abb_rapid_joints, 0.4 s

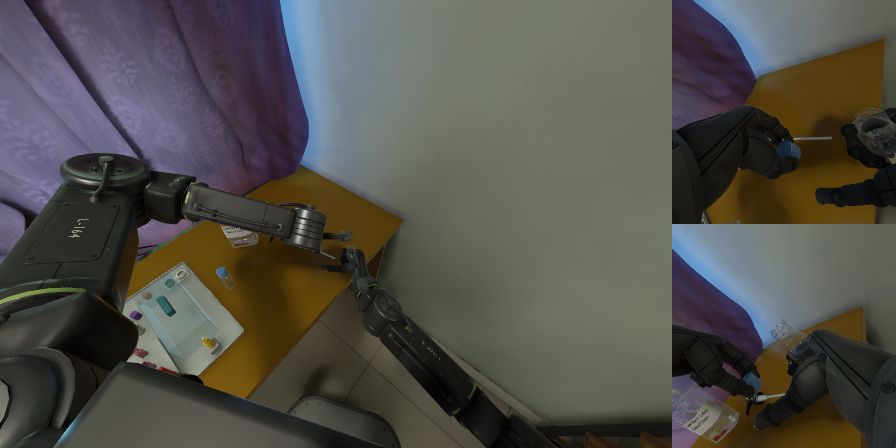R joints 15 14 -56 95 -44 -20 151, 479 116 866, 26 96 -14, 96 -27 -2, 29, tips 13 -12 102, 14 28 52, 4 31 57, -8 27 50, -20 33 46. L joints 86 45 -110 121 40 -81 112, 477 162 882, -3 -5 -100, -92 -40 4, 16, tips 13 -25 104, 20 -54 105, 5 -54 105, -8 -34 48, -18 -34 43. Torso joints 729. Base. Head 14 49. Camera 130 21 1396, 64 16 -75, 25 -97 0
T_ROB_R: MoveAbsJ [14.8,14.4,-56.0,95.3,-44.1,-19.9,151.0], vmax, fine, tool0;
T_ROB_R: g_MoveTo 28.7;
T_ROB_R: Set_thumb [12.9,-11.7,102.4];
T_ROB_R: Set_index [14.4,28.1,52.4];
T_ROB_R: Set_middle [4.4,30.9,57.0];
T_ROB_R: Set_ring [-7.8,27.1,50.0];
T_ROB_R: Set_little [-20.2,33.2,46.3];
T_ROB_L: MoveAbsJ [85.7,44.8,-110.3,120.9,40.2,-80.6,112.0], vmax, fine, tool0;
T_ROB_L: g_MoveTo 16.1;
T_ROB_L: Set_thumb [12.7,-24.9,104.2];
T_ROB_L: Set_index [20.2,-53.7,105.3];
T_ROB_L: Set_middle [5.2,-53.5,105.5];
T_ROB_L: Set_ring [-8.1,-34.2,47.7];
T_ROB_L: Set_little [-18.0,-34.0,43.5];
Set_torso [728.9];
Set_base [0.0,0.0,0.0];
Set_head [14.4,48.6];

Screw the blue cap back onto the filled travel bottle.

T_ROB_R: MoveAbsJ [14.8,14.4,-56.2,95.2,-44.5,-19.9,151.4], vmax, fine, tool0;
T_ROB_R: g_MoveTo 33.2;
T_ROB_R: Set_thumb [12.8,-11.8,102.4];
T_ROB_R: Set_index [14.3,33.1,47.4];
T_ROB_R: Set_middle [4.2,35.0,50.4];
T_ROB_R: Set_ring [-8.1,30.3,45.7];
T_ROB_R: Set_little [-16.8,35.1,45.5];
T_ROB_L: MoveAbsJ [109.1,22.4,-120.6,114.0,74.4,-82.5,139.2], vmax, fine, tool0;
T_ROB_L: g_MoveTo 1.4;
T_ROB_L: Set_thumb [14.4,-42.5,98.7];
T_ROB_L: Set_index [19.0,-45.5,102.8];
T_ROB_L: Set_middle [4.6,-44.3,101.7];
T_ROB_L: Set_ring [-8.2,-34.3,47.5];
T_ROB_L: Set_little [-17.8,-34.0,43.5];
Set_torso [730.1];
Set_base [-0.1,0.0,0.0];
Set_head [14.2,48.6];
